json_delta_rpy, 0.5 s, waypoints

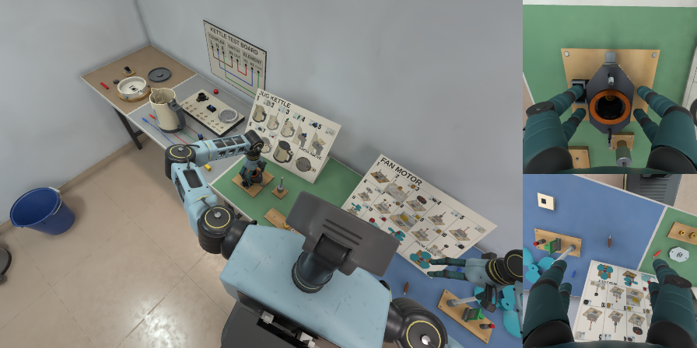R 292 -402 269, 7 6 -100, 0 100 6, 112, tips 19 -66 131, 19 66 131, -19 66 131, -19 -66 131. L 477 346 53, 0 0 -100, 97 -25 0, 71, tips 19 44 131, 19 -43 131, -19 -44 131, -19 43 131. Base. Camera -98 46 1020, 51 23 -83, 44 -90 2

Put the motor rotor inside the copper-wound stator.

{"right": {"position": {"x": 0.0, "y": 0.0, "z": 0.1}, "thumb": {"thumb_x": 0.0, "thumb_y": 0.1, "thumb_z": 0.0}, "index": {"index_x": 0.0, "index_y": -0.2, "index_z": 0.1}, "middle": {"middle_x": 0.0, "middle_y": -0.1, "middle_z": 0.0}, "ring": {"ring_x": 0.0, "ring_y": 0.1, "ring_z": 0.0}}, "left": {"position": {"x": 0.7, "y": -1.5, "z": 36.2}, "grip": 0.44, "thumb": {"thumb_x": 0.0, "thumb_y": -11.8, "thumb_z": 1.0}, "index": {"index_x": 0.0, "index_y": 11.3, "index_z": 0.0}, "middle": {"middle_x": 0.0, "middle_y": 11.4, "middle_z": 0.0}, "ring": {"ring_x": 0.0, "ring_y": -11.3, "ring_z": 0.0}}}
